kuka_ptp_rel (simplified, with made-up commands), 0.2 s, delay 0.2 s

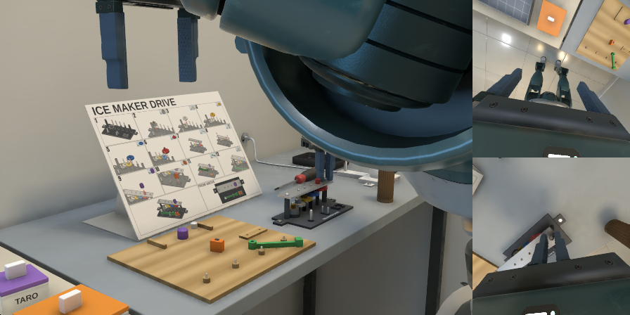R joints 85 78 -108 63 -80 69 -159, 401 -625 923, 1 0 -100, -61 -79 -1, 15. L joints 113 29 -84 112 -65 98 -94, 346 65 1199, 0 0 -100, 0 -100 0, 110. Torso joints 474. Base. Camera -16 507 1226, 50 -84 -21, -86 -51 -1

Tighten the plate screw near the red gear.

R: PTP_REL {A1 -0.02, A2 0.02, A3 0.03, A4 -0.02, A5 0.05, A6 0.00, A7 -0.32}
R: GRIP(0.0)
